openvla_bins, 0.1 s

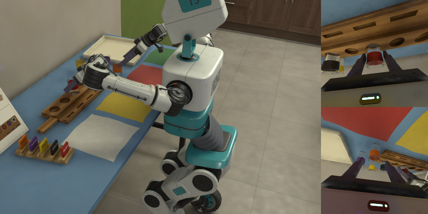R -197 -253 1908, -73 50 47, -16 54 -83, 84. L -445 -102 1765, -66 40 64, -45 48 -76, 66. Base. Camera 961, 4 -83 -55

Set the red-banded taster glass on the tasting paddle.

128 128 128 128 128 128 167 128 128 128 128 128 128 151 128 128 128
